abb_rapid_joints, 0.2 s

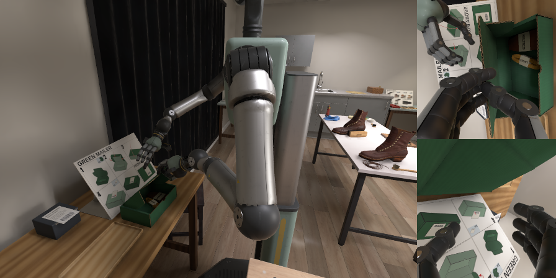R joints 46 52 -76 96 -29 8 21, 528 -100 195, 23 76 -61, -22 65 73, 75, tips 0 -47 145, 23 46 146, 0 46 146, -23 46 147. L joints -8 37 -61 127 31 -37 8, 389 11 220, 72 -45 -52, -44 29 -85, 0, tips 0 1 142, 23 3 143, 0 -9 147, -23 -5 147. Torso joints 922. Base. Camera 115 808 688, 9 -93 -36, -99 -11 1
T_ROB_R: MoveAbsJ [45.5,52.4,-76.2,95.9,-29.4,8.4,21.3], vmax, fine, tool0;
T_ROB_R: g_MoveTo 75.3;
T_ROB_R: Set_thumb [0.0,-47.5,144.8];
T_ROB_R: Set_index [23.0,45.8,146.2];
T_ROB_R: Set_middle [0.0,45.5,146.4];
T_ROB_R: Set_ring [-23.0,45.5,146.7];
T_ROB_L: MoveAbsJ [-8.3,36.5,-61.4,127.0,30.5,-36.9,7.7], vmax, fine, tool0;
T_ROB_L: g_MoveTo 0.0;
T_ROB_L: Set_thumb [0.0,1.2,141.6];
T_ROB_L: Set_index [23.0,3.4,143.1];
T_ROB_L: Set_middle [0.0,-8.5,147.1];
T_ROB_L: Set_ring [-23.0,-4.5,146.8];
Set_torso [922.3];
Set_base [0.0,0.0,0.0];

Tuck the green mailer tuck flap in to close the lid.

T_ROB_R: MoveAbsJ [51.5,40.8,-78.5,81.8,-39.3,12.6,22.8], vmax, fine, tool0;
T_ROB_R: g_MoveTo 76.0;
T_ROB_R: Set_thumb [0.0,-47.9,144.7];
T_ROB_R: Set_index [23.0,46.1,146.2];
T_ROB_R: Set_middle [0.0,45.9,146.4];
T_ROB_R: Set_ring [-23.0,45.9,146.7];
T_ROB_L: MoveAbsJ [-8.3,36.5,-61.4,126.9,30.5,-36.7,7.9], vmax, fine, tool0;
T_ROB_L: Set_thumb [0.0,-9.8,135.6];
T_ROB_L: Set_index [23.0,5.4,142.1];
T_ROB_L: Set_middle [0.0,3.5,142.1];
T_ROB_L: Set_ring [-23.0,5.5,141.8];
Set_base [-0.1,-0.1,0.0];
